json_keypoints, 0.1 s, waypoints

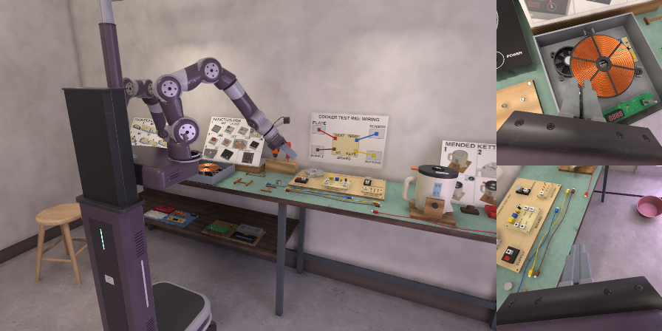R 366 -521 250, 32 -64 -70, -89 -45 1, 0. L 557 185 115, 57 -30 -76, -48 -88 -1, 8. Base. Camera -791 -884 575, 85 43 -29, 45 -90 -1
{"right": {"points": [327.3, -444.0, 333.8, 374.8, -516.4, 250.1, 357.0, -525.4, 250.2]}, "left": {"points": [488.4, 221.9, 206.3, 550.3, 173.3, 114.6, 563.6, 197.7, 114.9]}, "base": [0.0, 0.0, 0.000]}

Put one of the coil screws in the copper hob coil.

{"right": {"points": [327.6, -444.6, 334.1, 375.0, -516.4, 249.9, 357.2, -525.6, 250.1]}, "left": {"points": [488.3, 217.3, 192.1, 551.2, 170.3, 100.8, 561.0, 187.8, 100.8]}, "base": [0.0, 0.6, 0.000]}
